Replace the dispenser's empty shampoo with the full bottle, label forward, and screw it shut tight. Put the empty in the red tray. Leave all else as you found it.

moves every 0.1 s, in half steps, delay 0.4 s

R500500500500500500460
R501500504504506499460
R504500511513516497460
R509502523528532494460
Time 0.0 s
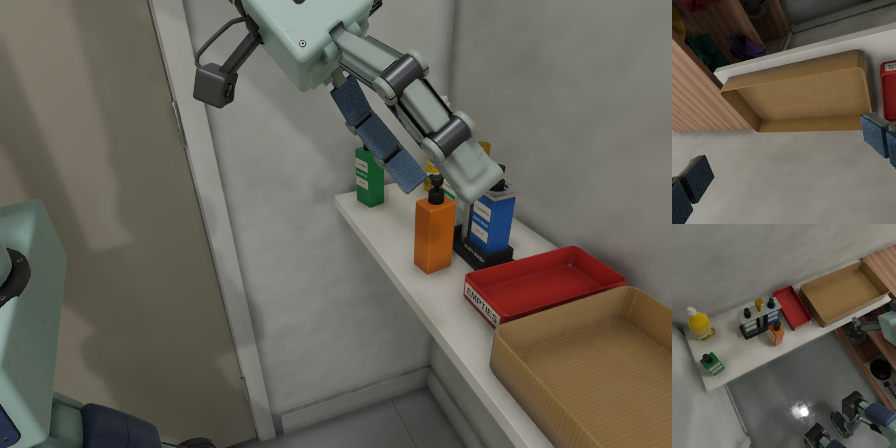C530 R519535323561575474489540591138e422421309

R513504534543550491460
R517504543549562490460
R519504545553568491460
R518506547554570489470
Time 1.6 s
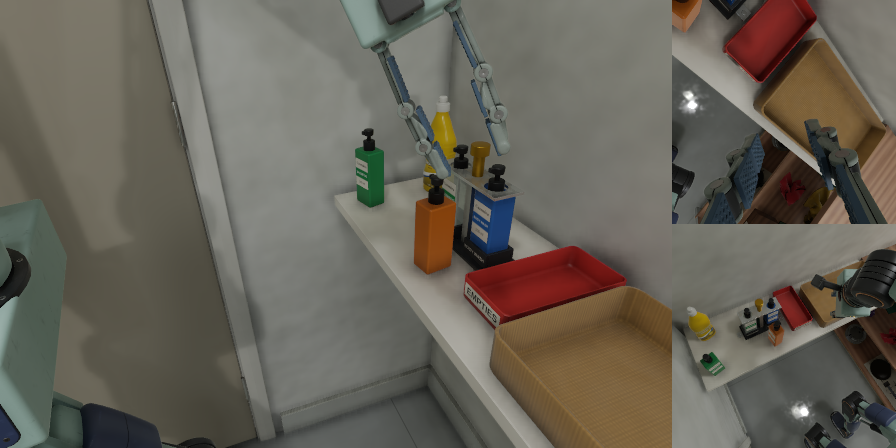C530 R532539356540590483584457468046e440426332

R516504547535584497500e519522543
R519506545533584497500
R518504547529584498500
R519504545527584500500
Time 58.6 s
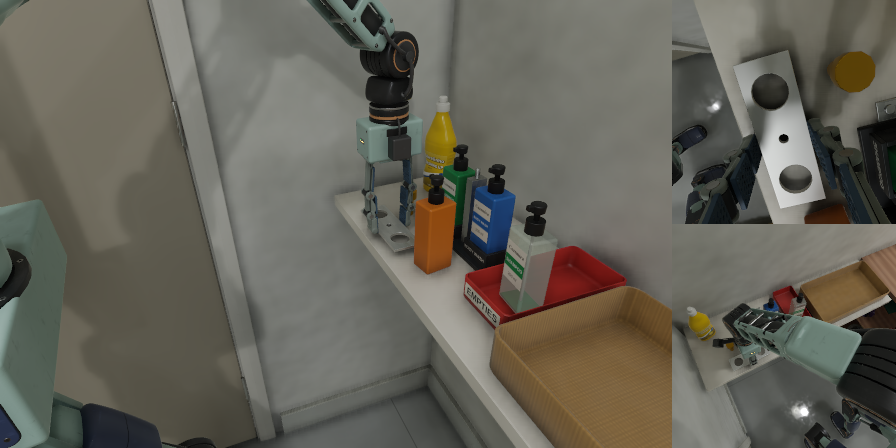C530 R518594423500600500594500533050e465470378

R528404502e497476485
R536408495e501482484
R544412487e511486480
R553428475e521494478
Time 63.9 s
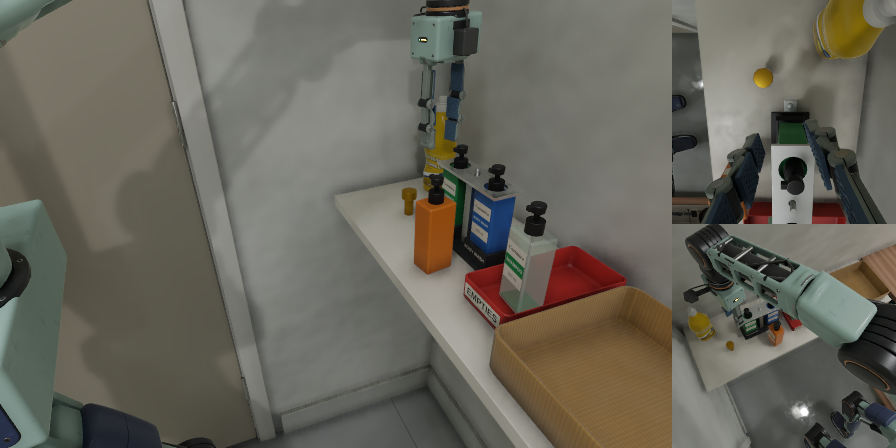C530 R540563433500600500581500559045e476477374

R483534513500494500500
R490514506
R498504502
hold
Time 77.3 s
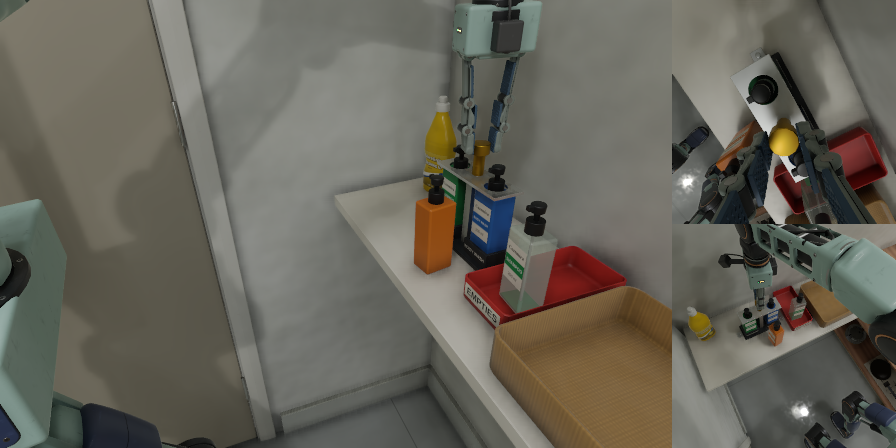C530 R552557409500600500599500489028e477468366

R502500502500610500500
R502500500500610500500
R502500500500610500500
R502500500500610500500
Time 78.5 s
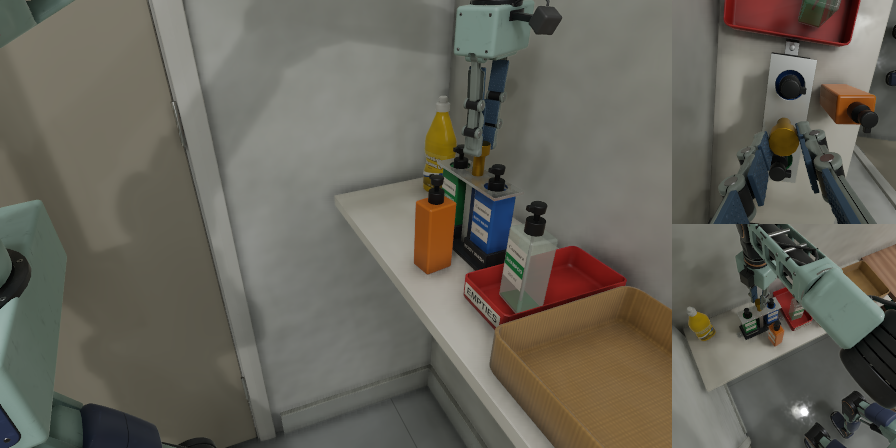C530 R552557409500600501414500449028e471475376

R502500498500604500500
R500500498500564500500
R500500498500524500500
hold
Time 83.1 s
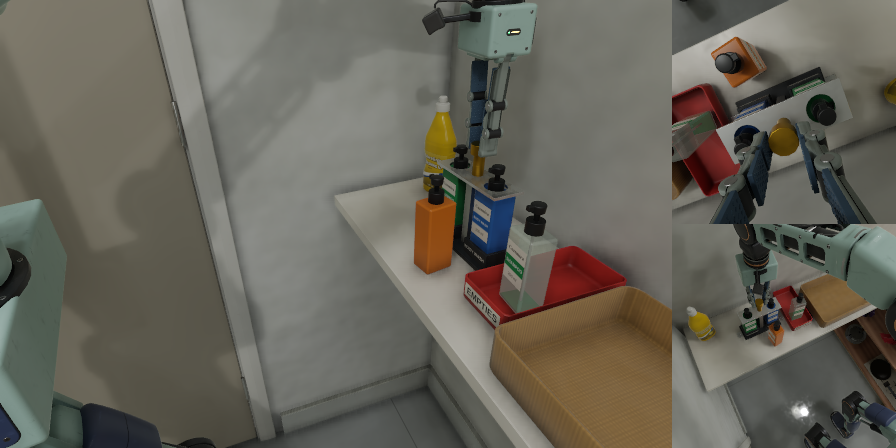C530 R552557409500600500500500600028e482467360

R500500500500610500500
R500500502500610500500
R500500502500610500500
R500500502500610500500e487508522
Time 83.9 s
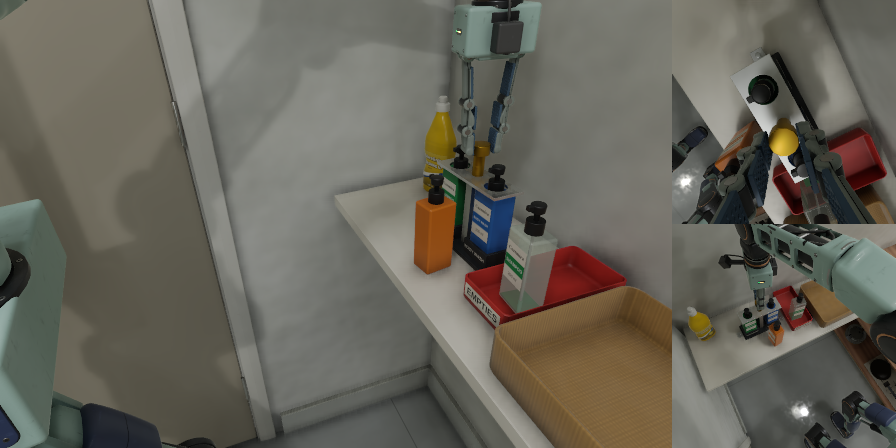C530 R552557409500600500599500489028e477468367

R502500502500610500500
R502500500500612500500
R504500501500612500500e490516518
R504500501500612500500
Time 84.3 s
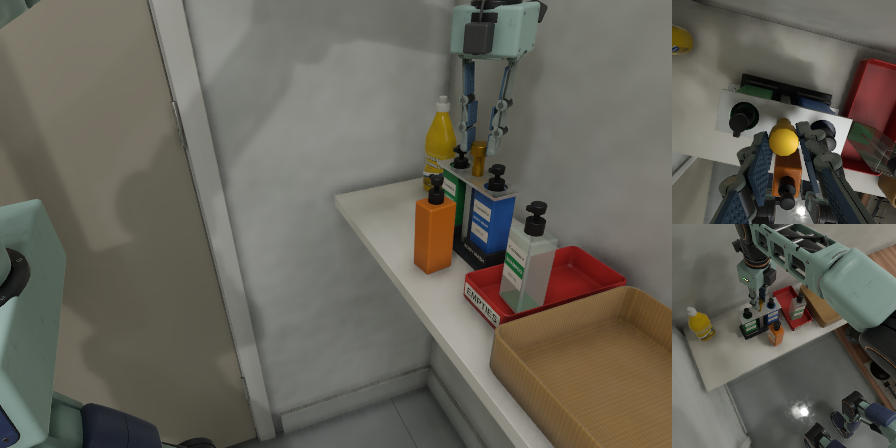C530 R551557409500600500560500420028e475470370

R504500501500610498500
R502500500500610498500
R502500500500612498500
R502500498500612500500
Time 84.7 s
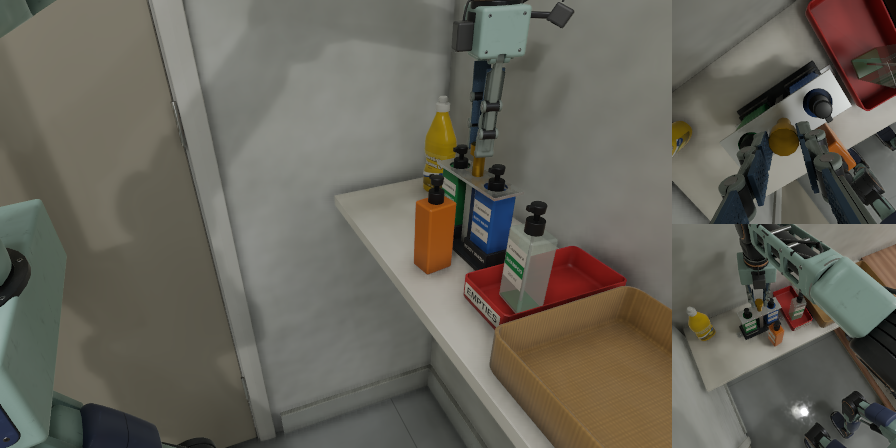C530 R551557409499600500480500402028e473473374

R502500498500610500500
R502500498500610500500e491516514
R502500498498612500500
R502500498498610500500
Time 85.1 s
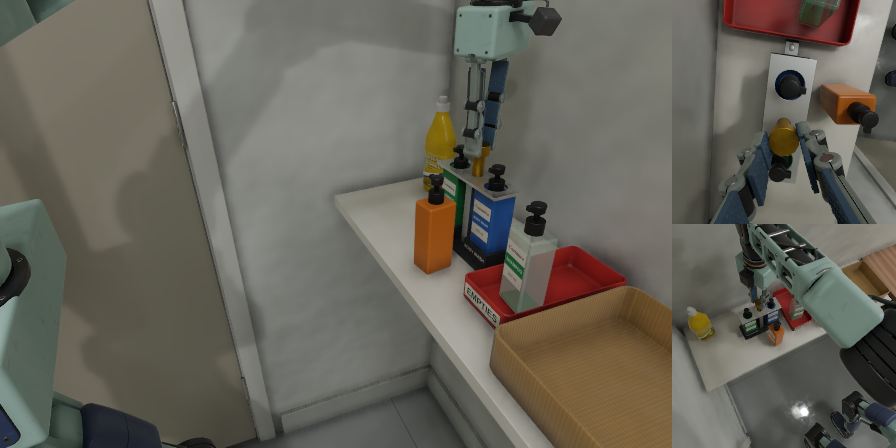C530 R552557409500600500414500449028e472475376

R500500498500604500500
R500500498500564500500
hold
hold
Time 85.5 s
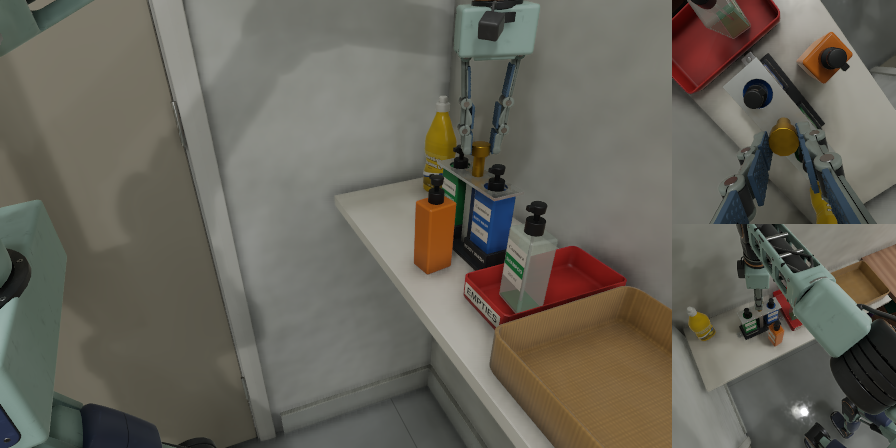C530 R552558409500600500404500529028e470478378

hold
R500498498500502500510
R500498498500496500500
R500500500500456500500
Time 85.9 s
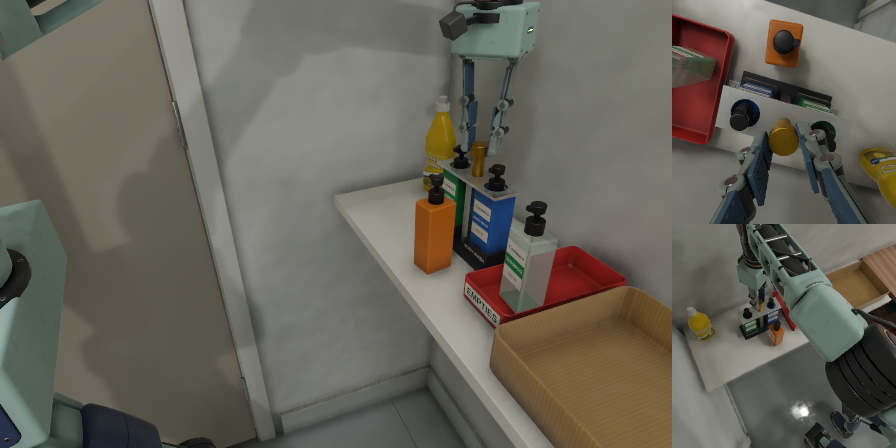C530 R552558409500600500422500563028e470478379

R500502502500414500500
R500500502500392500500e504492493
R500500500500390500500
R500500500498390500500
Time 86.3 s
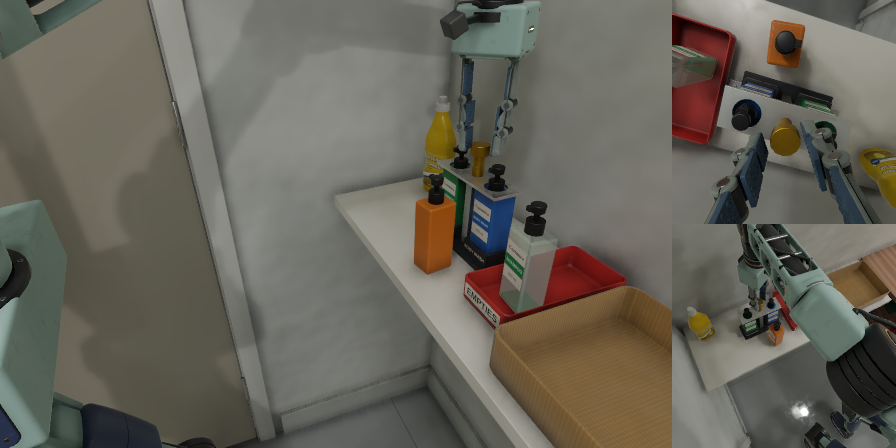C530 R552557409500600500415500553038e470478379

R500500500500390500500
R500500502500388500500
R500500500500390500500
R500498500500388500500e504492491
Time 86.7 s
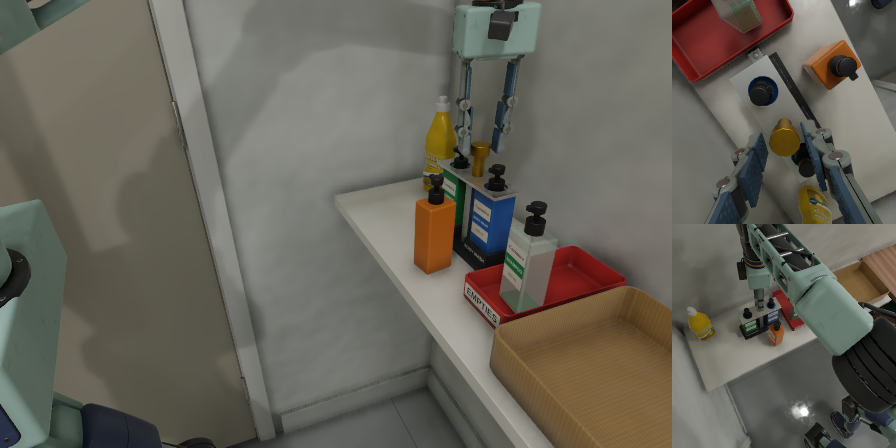C530 R552558409500600500403500475038e471475377

R500500500500388500500
R498502502500388500500
R500500498500392500500
R500498498500390500500
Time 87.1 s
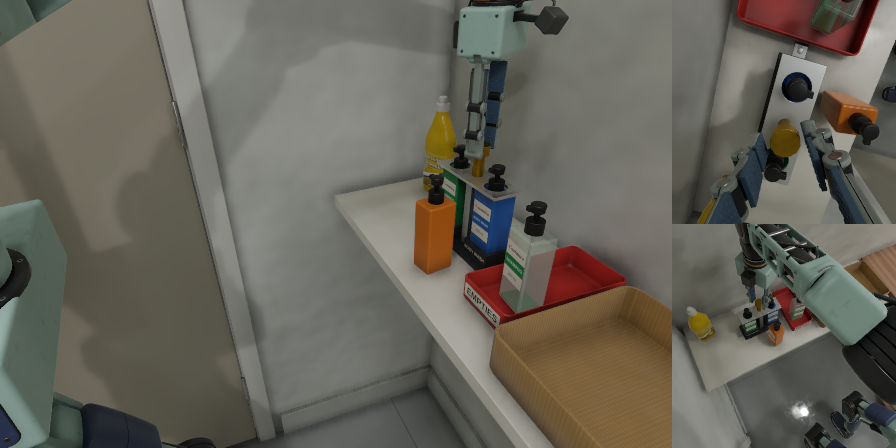C530 R552557409500600500454500411038e473473374

R500500500500390500500
R500500502500390500500e506494491
R500500500500390500500
R500500500500390500500
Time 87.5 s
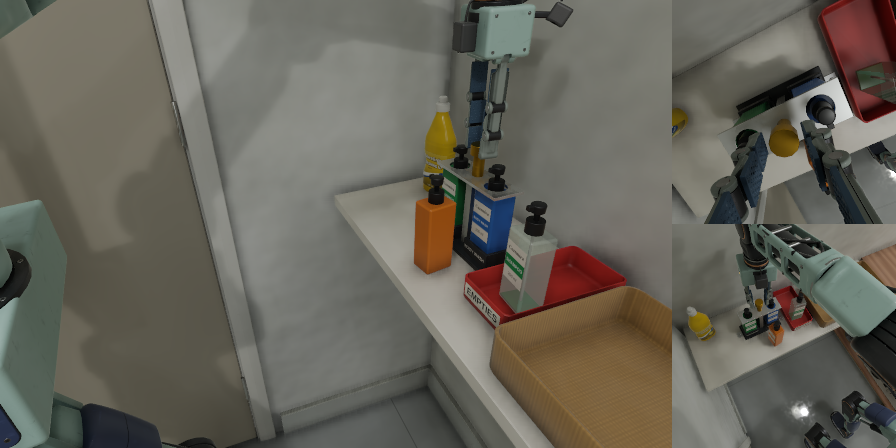C530 R552557409500600500535500406038e475471371

R500500498500390500500
R500500498500388500500
R498500500500390500500
R500500500500392500500
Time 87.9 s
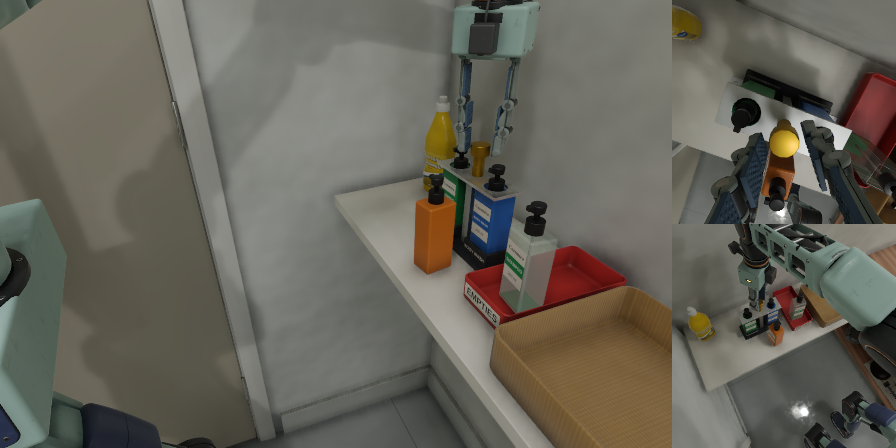C530 R552557409500600500593500462038e477469368

R500500500500390500500
R500500500500390500500e506496489
R500500500500390498500
R500500500500390500500
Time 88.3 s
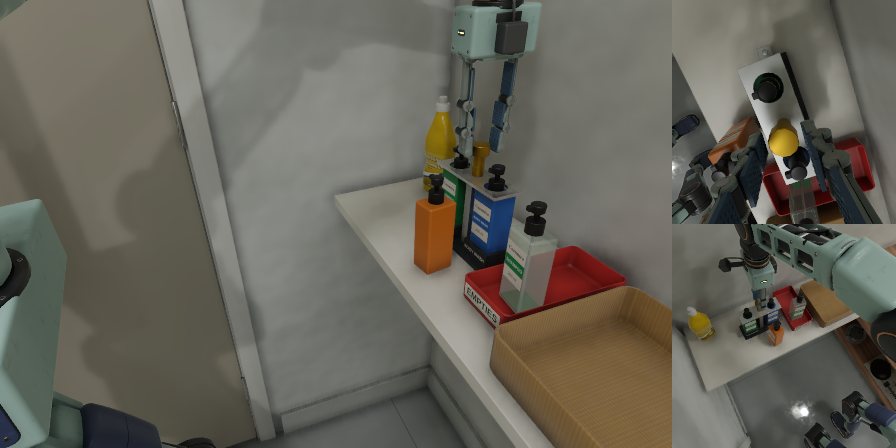C530 R552557409500600500590500544038e479468364

R500500500500392500500
R500502500500390500500
R500500500500396500462
R500500500500434500500
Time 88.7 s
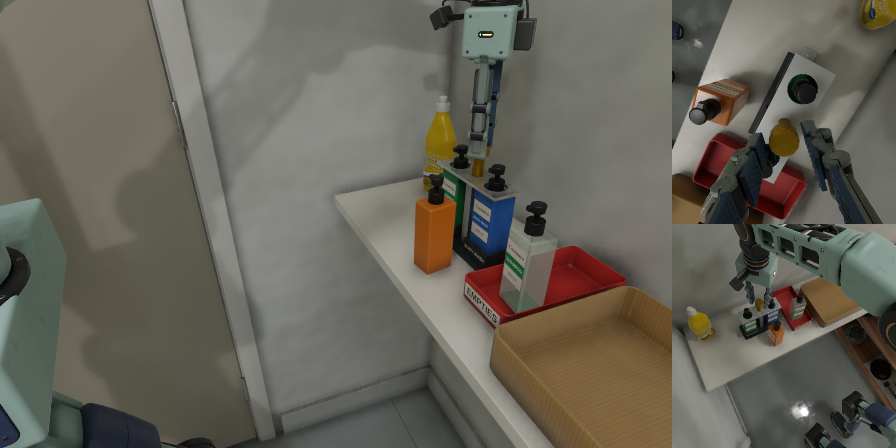C530 R552557409500600500528500596038e481467361

R500500500500484500500
R500500498500540500500
R500500498500586500500e486502517
R500500500500608500500
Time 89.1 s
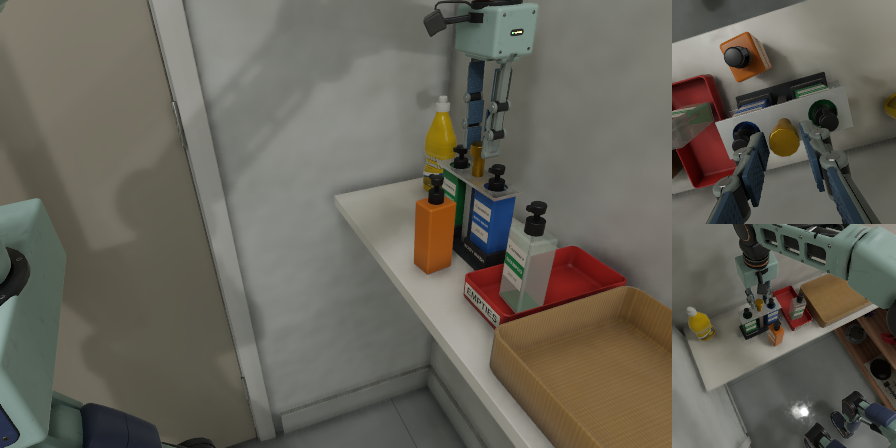C530 R552557409500600500460500592029e484467358

R500500500500610500500
R500500500500610500500
R500500500500612500500
R500500500500610500500
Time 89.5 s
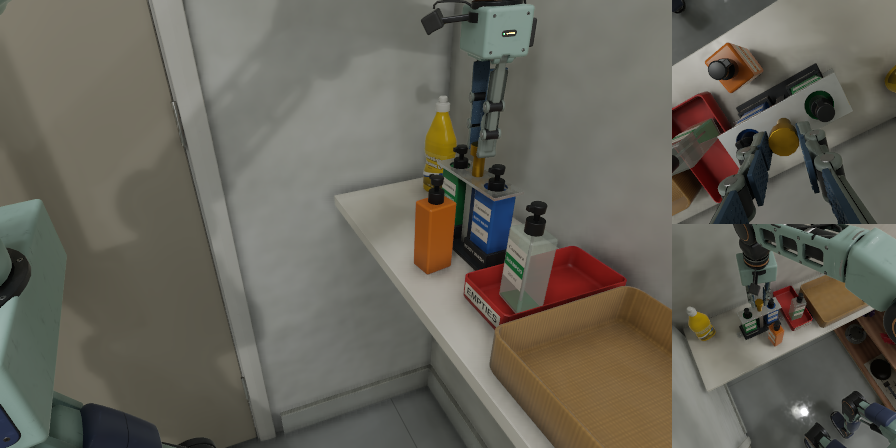C530 R552557409500600500511500599028e482467360

R500500500500610500500
R500500500500614500500e485504521
R500500502500616500500
R500500502500614500500
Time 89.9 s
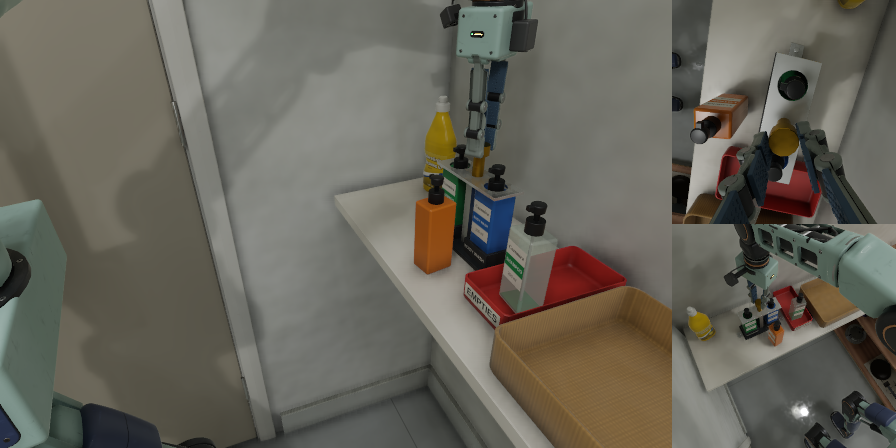C530 R552557409500600500580500560029e480468363

R500502502500614500500
R500502500500614500500
R500502500500616500500
R498502498498616500500
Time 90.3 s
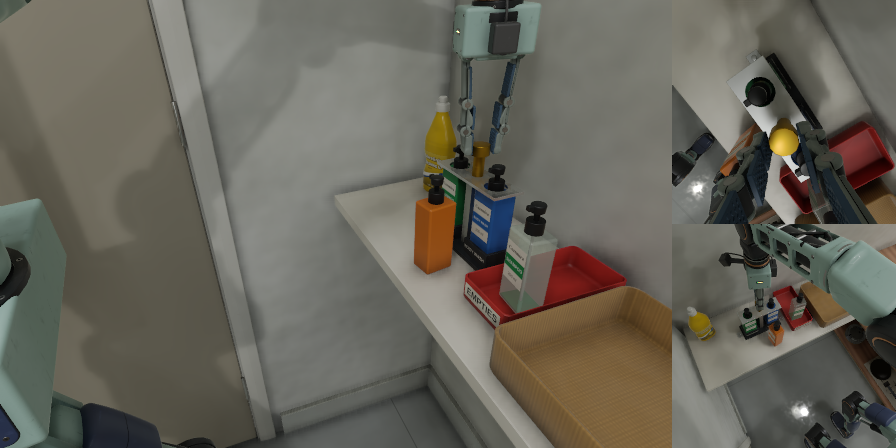C530 R552557409500600500598500481029e477468367

R500502500500614500500e488512520
R500502500500616500500
R500502500498614500500
R500502500498614500500
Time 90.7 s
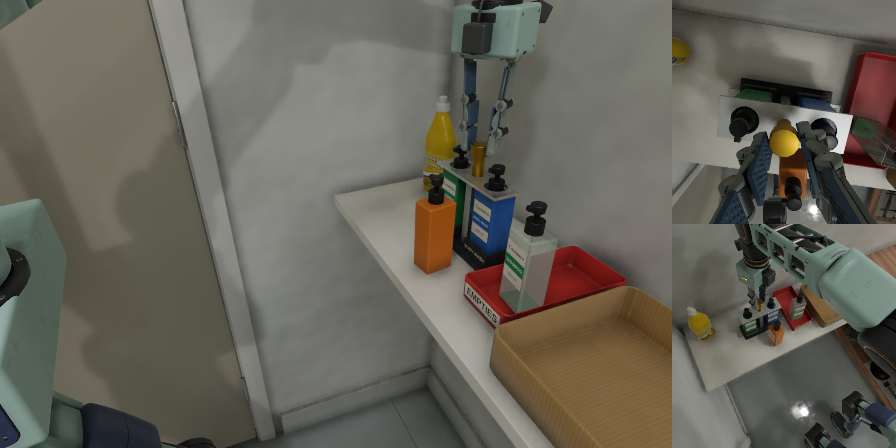C530 R552557409500600500552500415029e475470370

R498502502500614500500
R498502502500614500500
R500502502500614502500e493518515
R502502502500616500500
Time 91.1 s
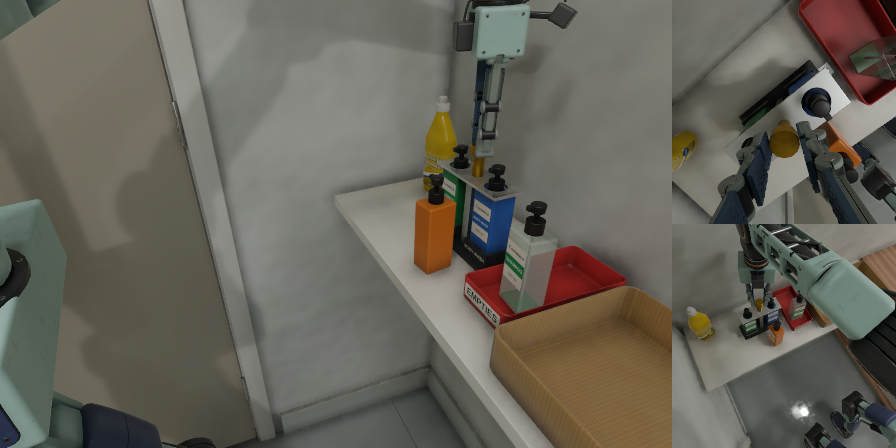C530 R552557409500600500472500404029e473472373

R502502500500614500500
R502502500500614500500
R502502500500614498500
R502502500500614498500e491514514
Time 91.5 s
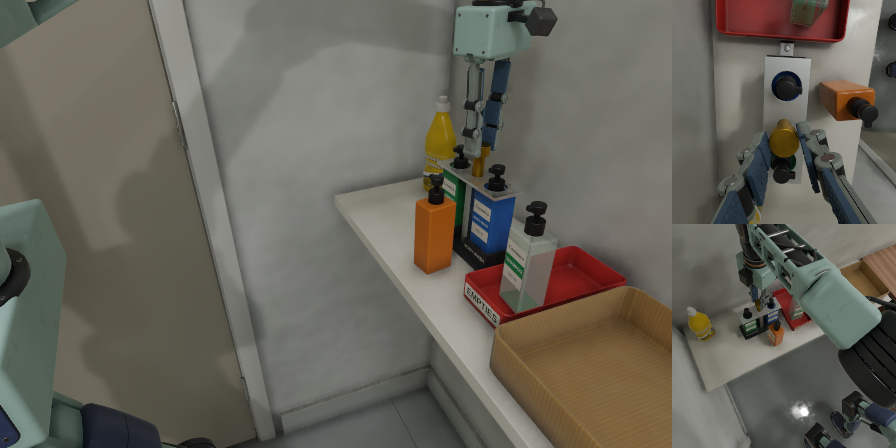C530 R552557409500600500410500456029e471475376

R502502498500608500500
R500502498500570500500
R500502498
hold
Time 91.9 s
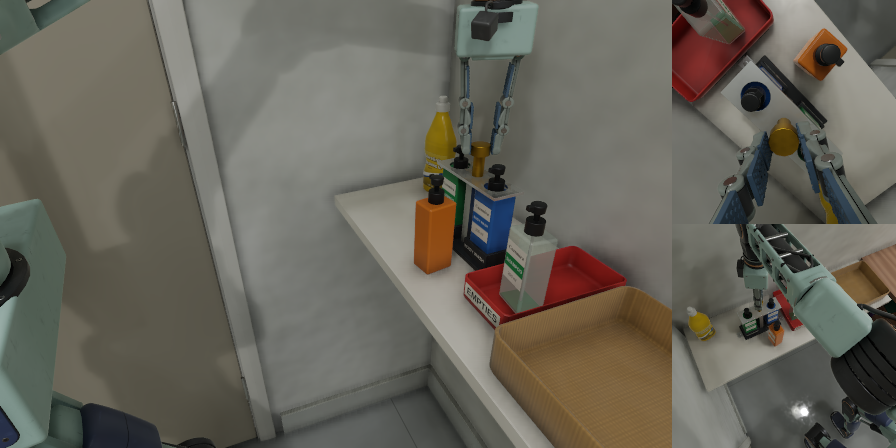C530 R552557409500600500407500537029e470477378

hold
R500502500500506500510
R500502500500500500500
R500502500500462500500
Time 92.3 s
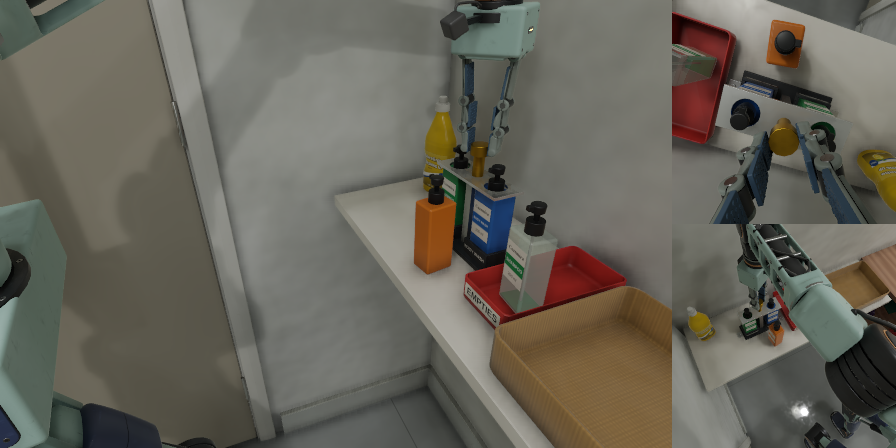C530 R552557409500600500421500562028e470478379

R502500500500416500500
R502498500500394500500
R500498500500392500500e502490492
R498500500500392500500
R500500500500392500500
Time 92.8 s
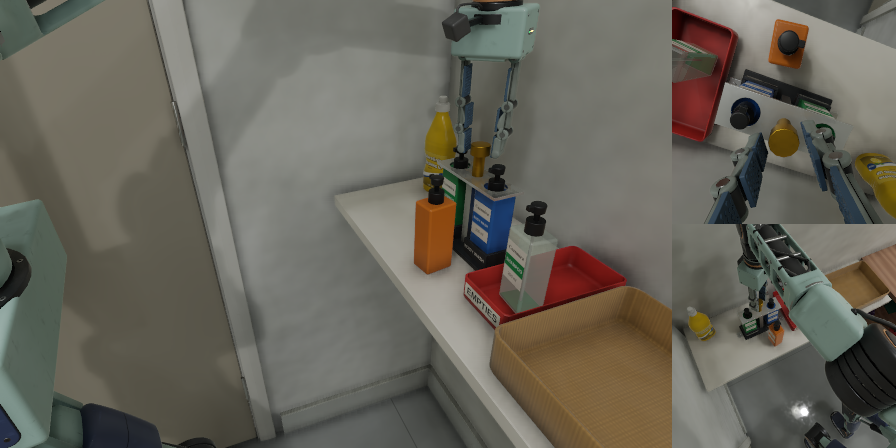C530 R552558409500600500411500545038e471477378

R502500500500392500500
R500500500500398500462
R498500500500434500500
R500500500500474500500
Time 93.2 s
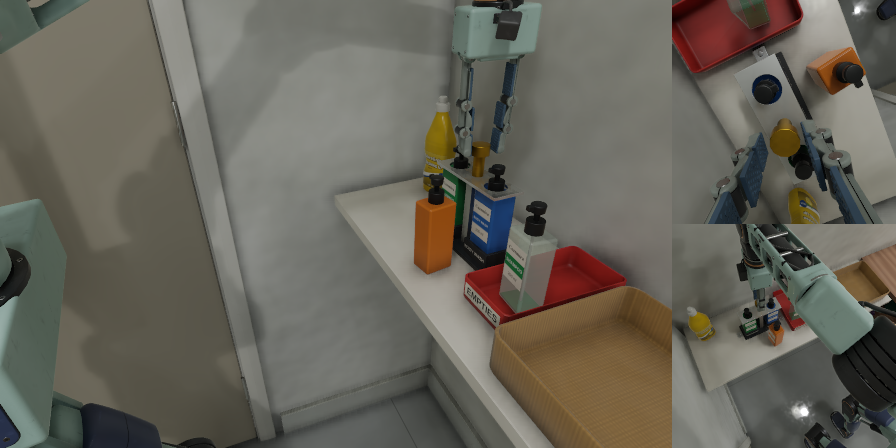C530 R552558409500600500406500465038e472475376

R500500500500494500500
R502500500500502500500
R500500500500516498500
R500500500500532498500
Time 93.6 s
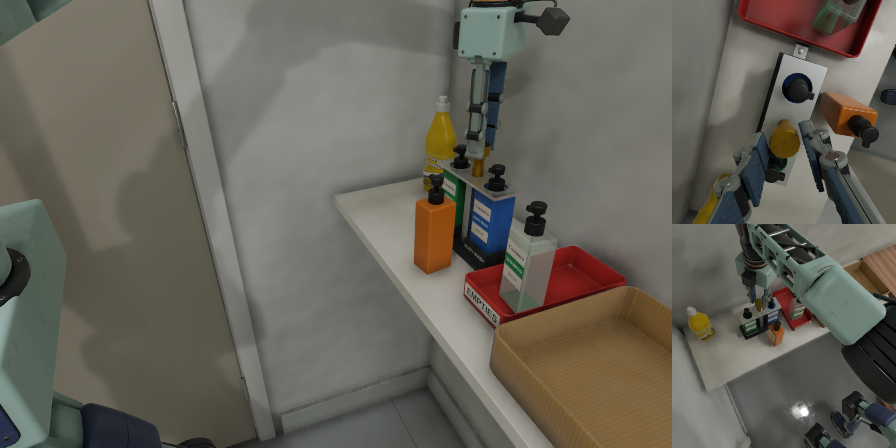C530 R552558409500600500442500418029e473473374

R500500500500544500500e496510509
R500500502500542502500
R499500504500526500500
hold
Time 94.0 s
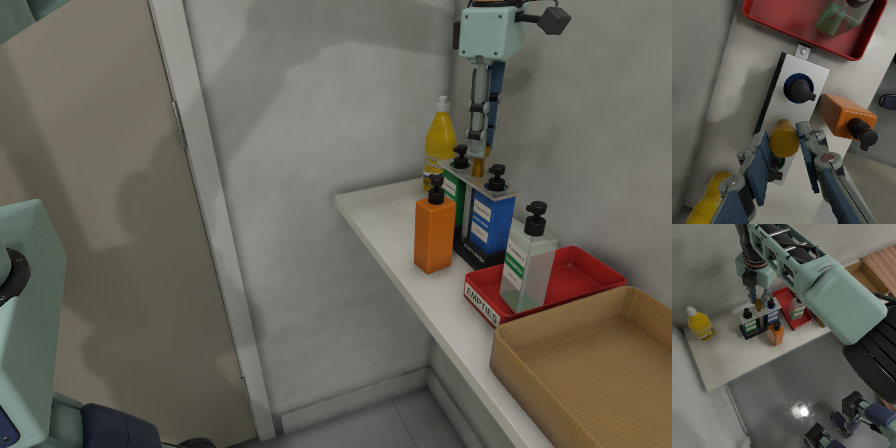C530 R552558409500600500438500421029e472473374

hold
R499500504502522500500
R499500506502538500500
R499500504502544500500
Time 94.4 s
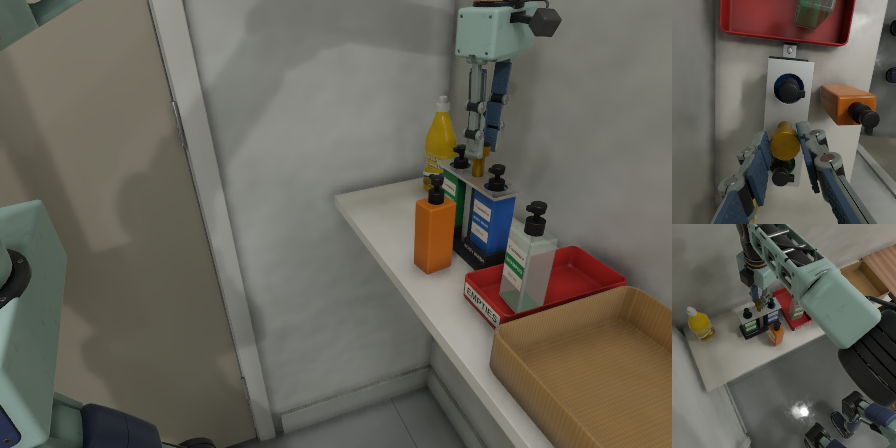C530 R552558409500600499423500436028e472475375

R499500504500542498500
R502500502500528498500
hold
hold
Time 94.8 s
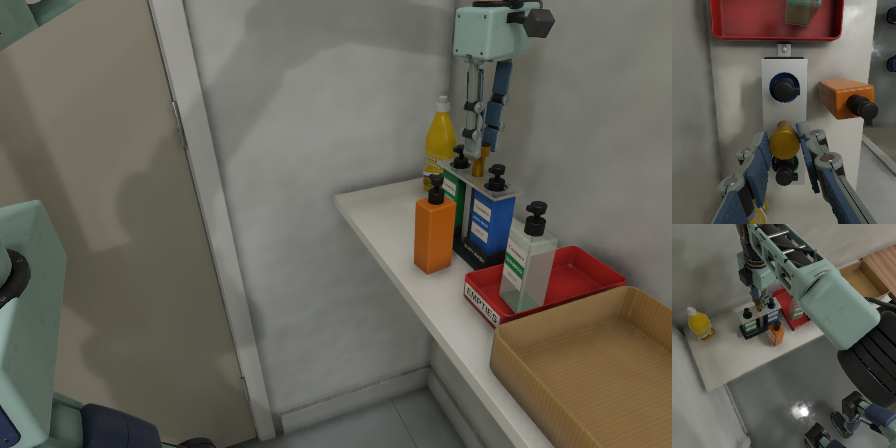C530 R552558409500600500414500450029e472475376

R502500500500504500517
hold
hold
hold
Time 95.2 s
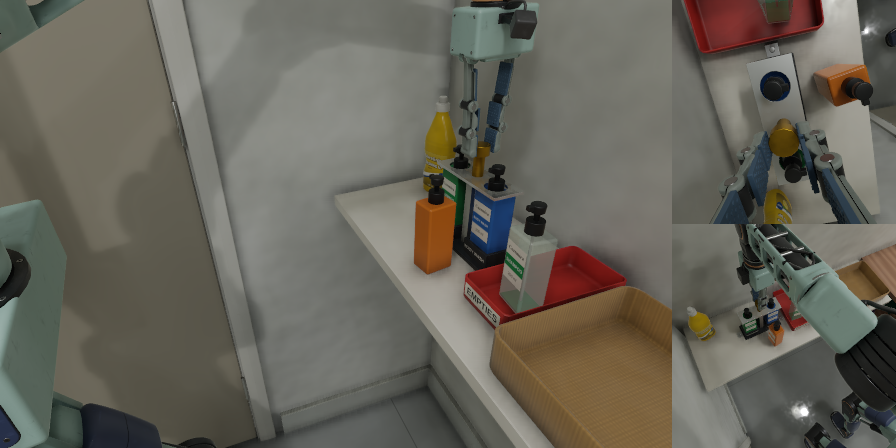C530 R552558409500600500407500463028e471475376

hold
hold
R500490500
R498480498
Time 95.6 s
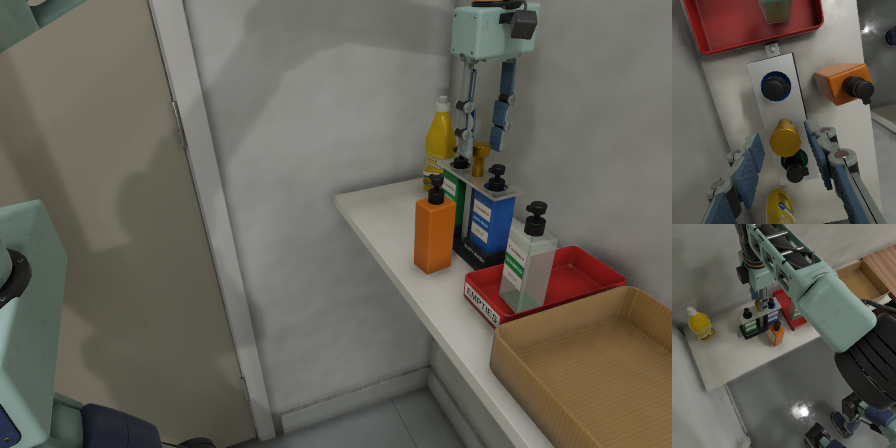C530 R552558409500600500407500464045e471475376

R495464493503498497500
R492454488508498492500
R482450478511496486500
R472458469512494482500e421414489
R459468462513492476500e407408478
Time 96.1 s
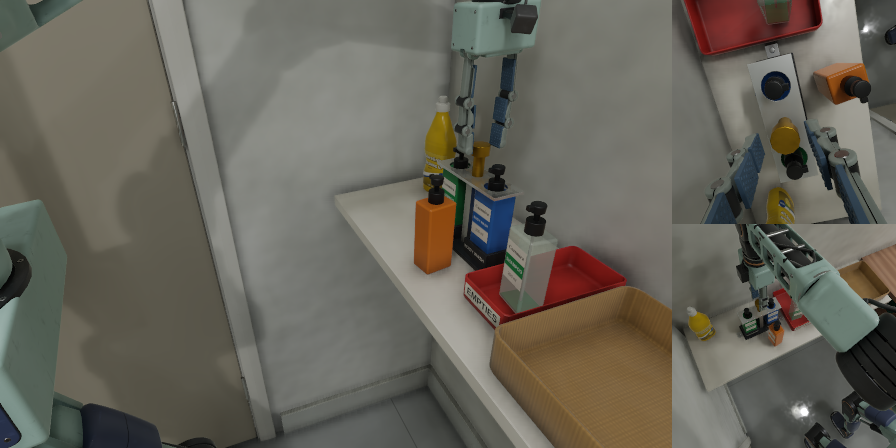C530 R552555409500600500407500464045e470472376

R448478456516492475500e405404459
R435490449516492475500
R429502450514492474500
R424510453513492476500
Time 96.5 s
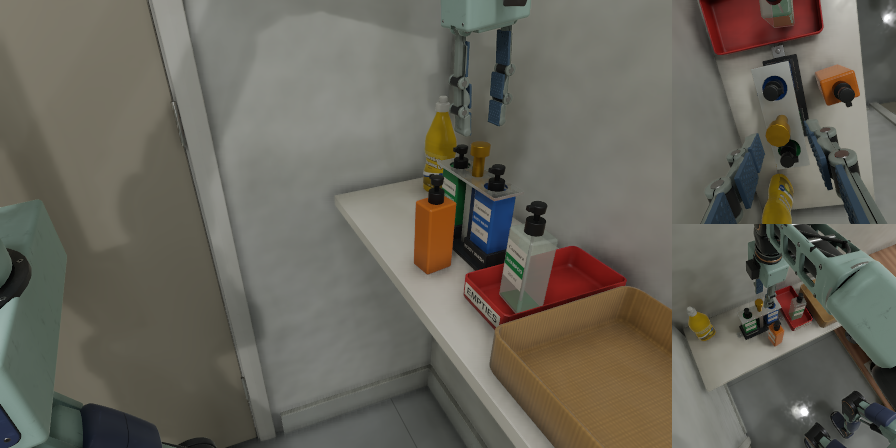C530 R547545404512599509409515461045e454454372

R428512456511494478500
R444510465508496483500
R465506480505498489500
R486504491
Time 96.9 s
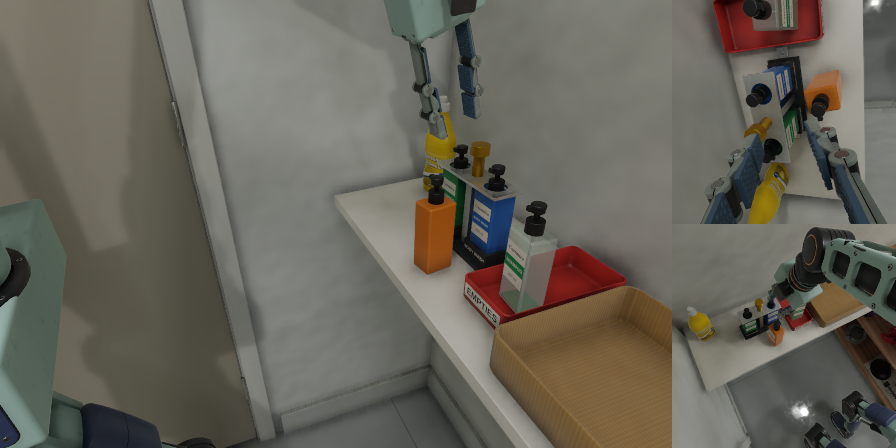C530 R533543394531592523417538459045e436434355

hold
hold
hold
hold
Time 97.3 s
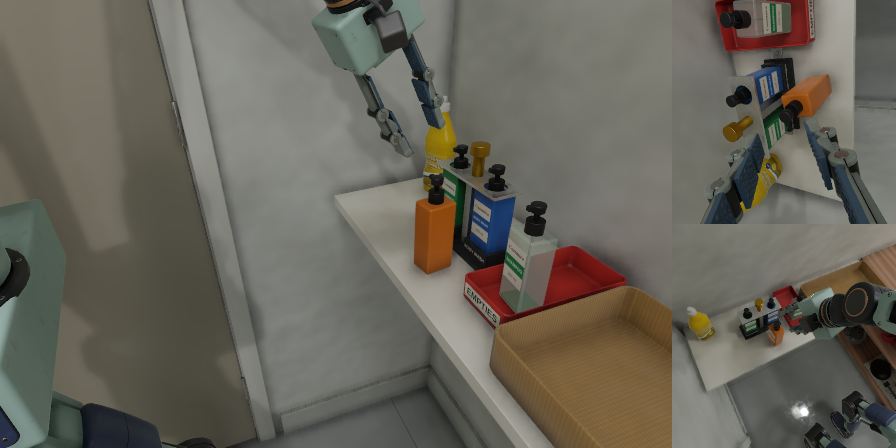C530 R523545388541586530424550459045e431427342

hold
hold
hold
hold
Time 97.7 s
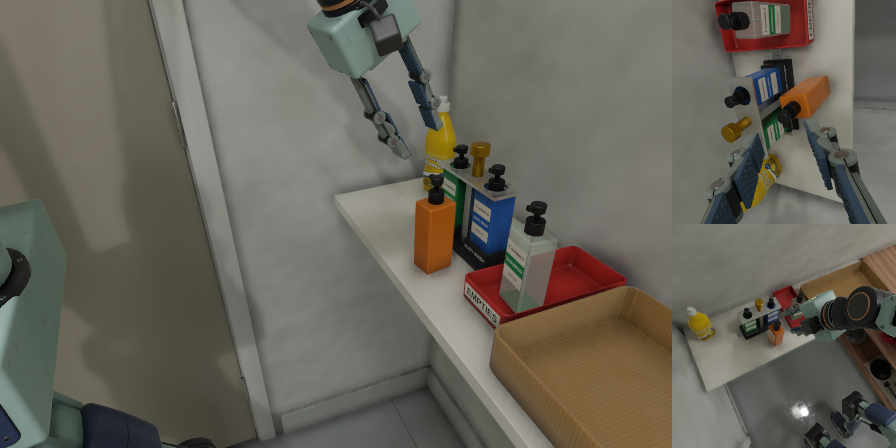C530 R523545387540587529424550459045e431428343

hold
hold
hold
hold
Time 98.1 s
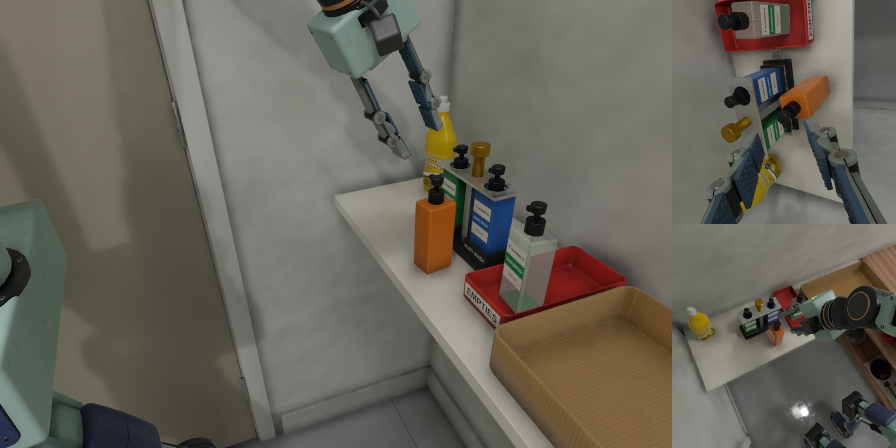C530 R523545387540587529423550459045e431428343

hold
hold
hold
hold
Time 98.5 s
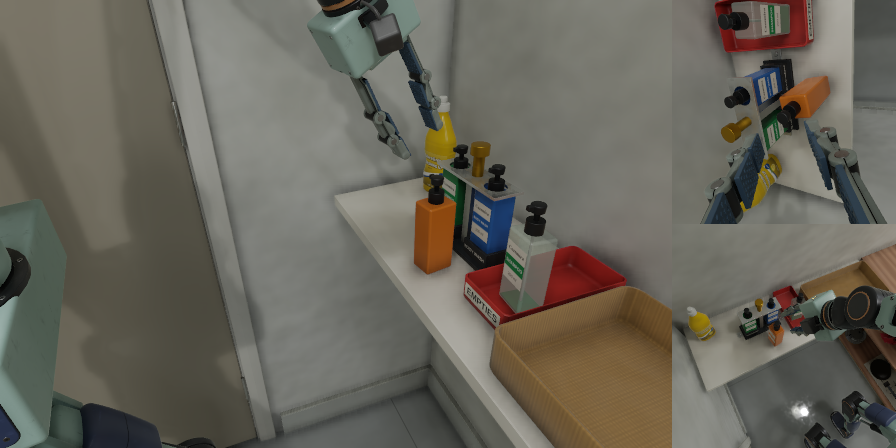C530 R523545387540587529423550459045e431428343

done
